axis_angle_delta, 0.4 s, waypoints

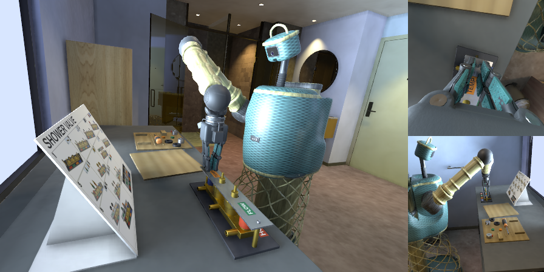R 637 159 90, 0 -1 -100, -95 31 0, 15. Base. Camera 1075 663 364, -60 -76 -25, -80 60 9

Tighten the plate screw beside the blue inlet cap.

position: -1.3 -0.2 0.0; rotation: 0.01 0.00 1.00 52.6
